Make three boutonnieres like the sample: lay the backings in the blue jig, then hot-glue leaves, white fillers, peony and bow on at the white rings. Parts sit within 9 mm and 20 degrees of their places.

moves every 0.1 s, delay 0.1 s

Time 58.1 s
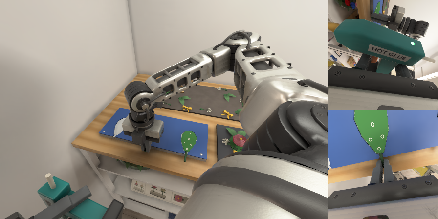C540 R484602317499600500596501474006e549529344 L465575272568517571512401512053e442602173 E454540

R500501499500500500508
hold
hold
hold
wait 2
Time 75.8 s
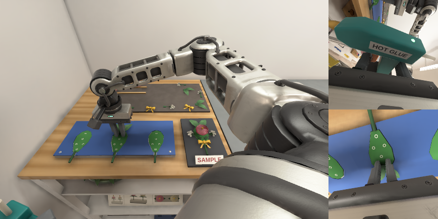C540 R458601332500600500400500498014e528532344 L454576263562518576511402514053e443598161 E454540

hold
hold
hold
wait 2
R501490500 L506499506500501500500
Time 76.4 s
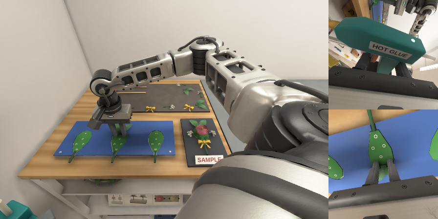C540 R458601332500600500400500498022e528532345 L454576263562518576511402514053e443598161 E454540

R502478501500501500500 L513499514501503500500
R508470505500504501500 L525499526501507501500
R517472509500509500500 L534499535502509501500e496513547
R531482518500517500500e534490500 L540498541502510501500e501512555
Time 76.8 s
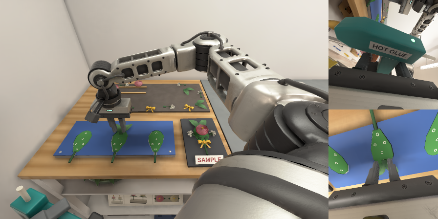C540 R460592333500600500400500502022e533528345 L462575271567517572513402512053e441602174 E454540

R543494525500524500503e545495498 L542498542502511501500e503508557
R551500530500528500500 L543498543502511502500e504503558
R554501531499529500500 L543498543502511502500e507499557
R554500531499529500500 L543498543502511502500e510495556
